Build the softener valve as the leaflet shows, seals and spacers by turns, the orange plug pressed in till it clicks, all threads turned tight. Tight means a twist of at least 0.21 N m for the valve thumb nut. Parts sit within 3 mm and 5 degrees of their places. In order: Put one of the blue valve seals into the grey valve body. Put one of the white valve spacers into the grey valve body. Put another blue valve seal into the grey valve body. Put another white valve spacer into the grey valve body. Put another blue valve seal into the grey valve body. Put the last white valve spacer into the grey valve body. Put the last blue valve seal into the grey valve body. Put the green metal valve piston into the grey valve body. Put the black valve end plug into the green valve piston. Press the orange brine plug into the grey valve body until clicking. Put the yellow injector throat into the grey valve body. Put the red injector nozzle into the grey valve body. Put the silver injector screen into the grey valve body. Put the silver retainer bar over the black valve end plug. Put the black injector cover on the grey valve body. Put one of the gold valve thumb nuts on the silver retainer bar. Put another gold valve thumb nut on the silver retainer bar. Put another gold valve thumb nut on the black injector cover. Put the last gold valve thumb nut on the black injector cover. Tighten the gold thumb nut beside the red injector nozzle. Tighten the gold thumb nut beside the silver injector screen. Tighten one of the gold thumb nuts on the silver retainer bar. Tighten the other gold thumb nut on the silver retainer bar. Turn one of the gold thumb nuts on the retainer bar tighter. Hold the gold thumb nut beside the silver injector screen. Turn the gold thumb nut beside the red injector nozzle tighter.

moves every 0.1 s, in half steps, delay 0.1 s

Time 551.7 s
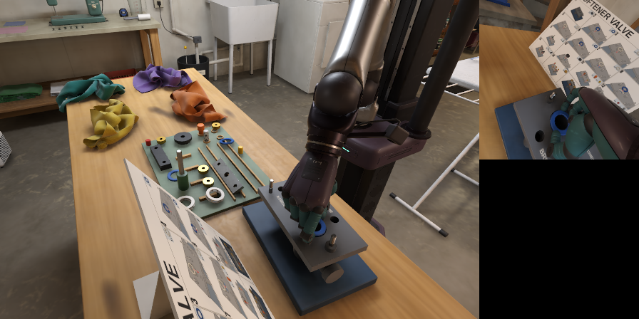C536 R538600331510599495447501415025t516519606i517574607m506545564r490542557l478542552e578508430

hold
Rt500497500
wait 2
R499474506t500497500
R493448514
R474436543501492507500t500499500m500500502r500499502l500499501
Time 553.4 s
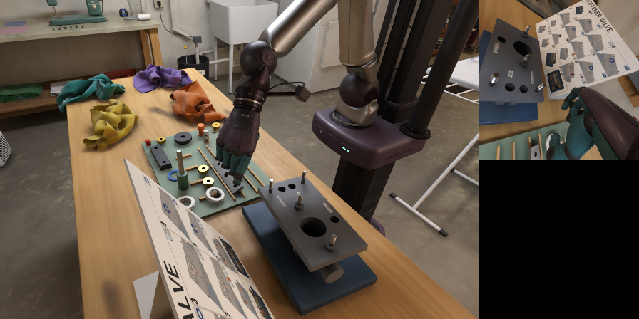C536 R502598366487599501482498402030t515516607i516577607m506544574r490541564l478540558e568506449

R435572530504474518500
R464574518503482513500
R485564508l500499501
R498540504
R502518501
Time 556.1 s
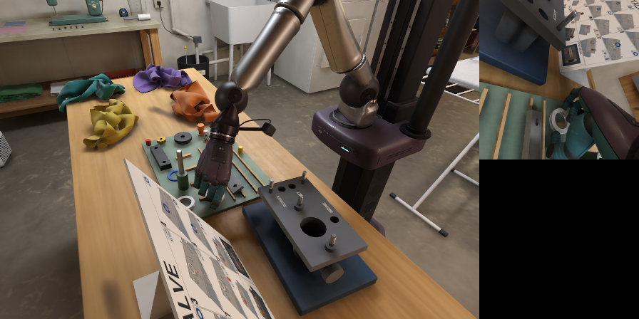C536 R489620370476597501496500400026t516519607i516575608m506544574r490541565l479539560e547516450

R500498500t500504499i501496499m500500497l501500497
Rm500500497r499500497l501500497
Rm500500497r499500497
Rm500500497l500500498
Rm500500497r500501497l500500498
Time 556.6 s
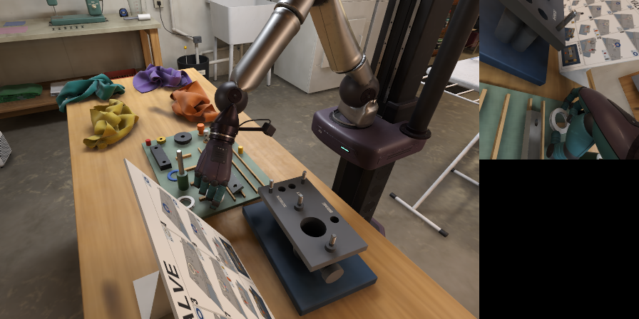C536 R489620370476597501496500400025t516519607i517574608m506544568r490540560l479539555e547516450

hold
R503486504m500500497l500501498
R504466502
R504436502r500501499l500501499
R504408500
R507386499499500497500
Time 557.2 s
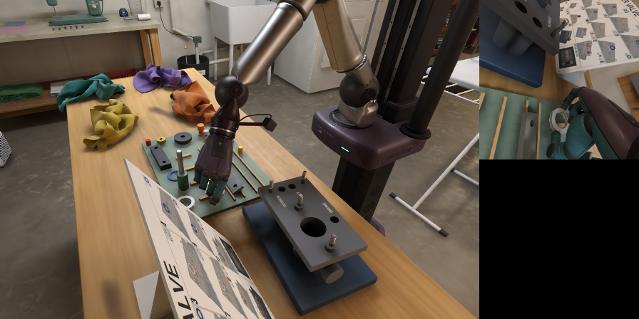C536 R489615370476597500496500400025t516519606i517574608m506544564r490542558l478540553e550514450

R513376496500502496500
R530386481500506491500
R554408460499508488500
R575436440499508488500
R591462427499508488500
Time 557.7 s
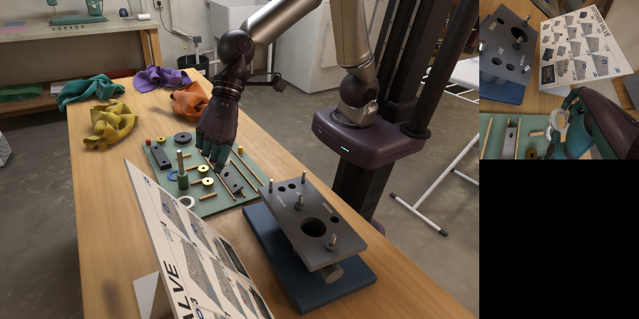C536 R494590367480598501494499400025t516519606i517574608m506544564r490542558l478541552e563507450

R596478421499508488500
R599486420499508488500
R599488420498508490500
R599488420496508489500
R598494422497508487500
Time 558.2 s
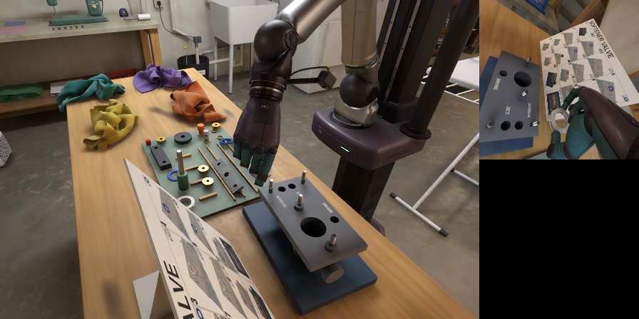C536 R515585349489599501487500401025t516519606i517574608m506544564r490542558l478541552e571505444

R595504423497508487500
R583526434499508488500
R562550453498508490500
R535564475497506492500
R516564490
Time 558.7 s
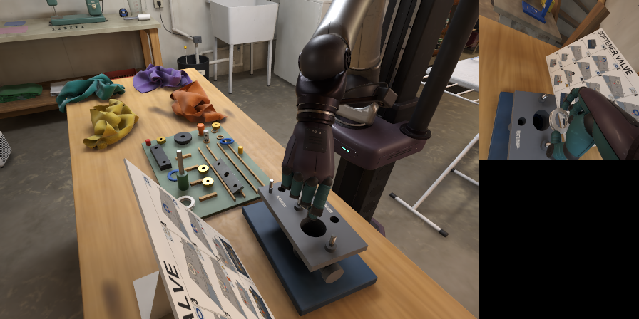C536 R535588333498600501481500402025t516519606i517574608m506544564r490542558l478541552e573507436

R505546498
R502524501
hold
hold
hold
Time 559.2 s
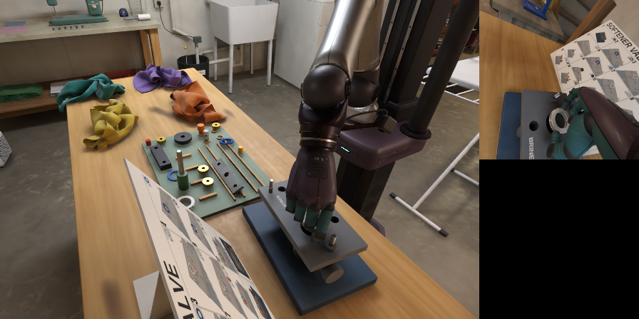C536 R537598331500600500480500402025t516519606i517574608m506544564r490542558l478541552e571509433

R501498503
hold
R501504503
R500510504497502501500
R500512504
R501508503497500501500
hold
Ri500495498l500501500
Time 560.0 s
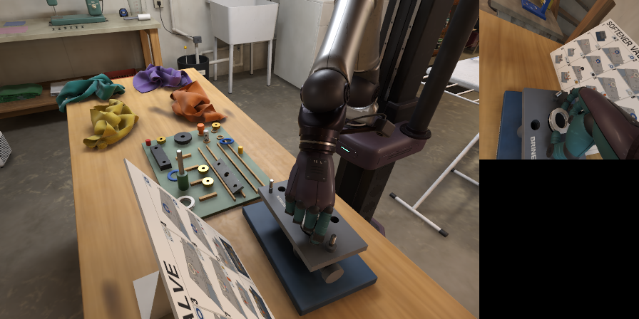C536 R537600331500600498479498402025t516519606i517574608m506544564r490542558l478541552e571509433

hold
hold
R500496504
R500494504
R500496504
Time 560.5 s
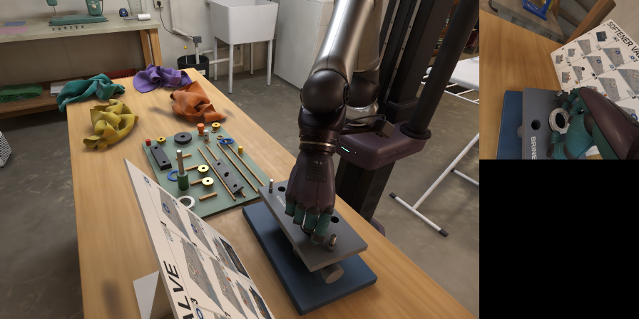C536 R537600331500600498480498402025t516519606i516574607m506544564r490542558l478541552e571509433

R501500503
hold
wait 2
Rt500503500i500497499
Rt500501500i500499500
Rt500499500i500501500
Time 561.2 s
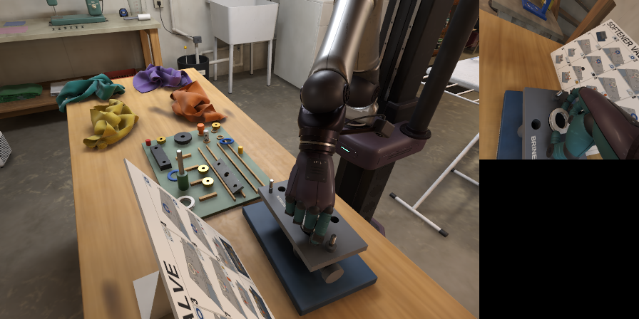C536 R537600331500600498480498402025t516519607i516574607m506544564r490542558l478541552e571509433

Rt499497500i500502500
hold
hold
Rt501499501
hold
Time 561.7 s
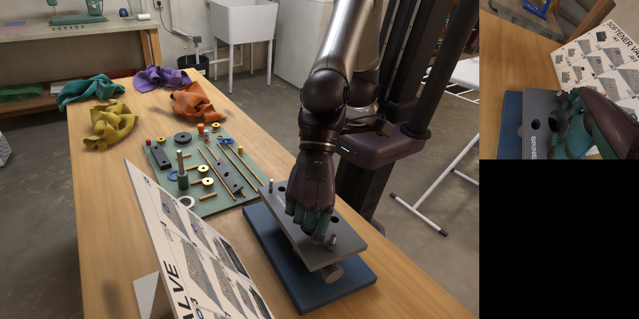C536 R537600331500600498479498402029t515517607i516576607m506544564r490542558l478541552e571509433

hold
R498472504
R491446509500504500500t500499500
R468428528500518500500t500500499i500501500m500500503r500500502l500500502
R441432551500532500500m500500506r500498503l500500503
R416454567500542500500m500500506r500497504l501498505
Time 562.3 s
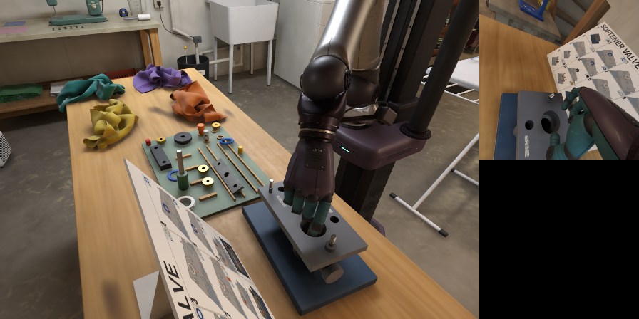C536 R535593333500600499476498403029t516516607i516577607m506544565r490542558l478541553e573507436

R403476576500548500500m500500506r500498504l500499503
R398492581500548500500r500499503
R398494583500548500500m500500503r500500502l500500502
R397494584500548500500r500500502
R398496583500550500500r500501502l501499502
